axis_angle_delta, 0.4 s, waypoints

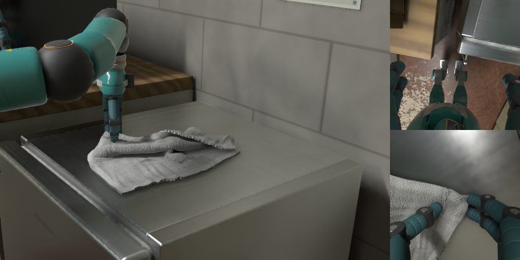R 616 -208 867, -1 -2 -100, 59 80 -2, 31, tips 0 -26 145, 12 22 146, -12 23 146. L 438 -27 1057, 0 0 -100, 0 -100 0, 126, tips 0 75 145, 12 -74 147, -12 -74 147. Camera -43 -1039 1256, 70 63 -34, 68 -74 3

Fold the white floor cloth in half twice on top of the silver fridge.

right position: 0.1 0.1 -0.3; rotation: 1.00 0.05 0.02 0.7; gripper: 1.9; thumb: 0.0 0.6 0.0; index: 0.0 -0.7 0.0; middle: 0.0 -0.6 0.0
left position: 0.1 0.0 0.0
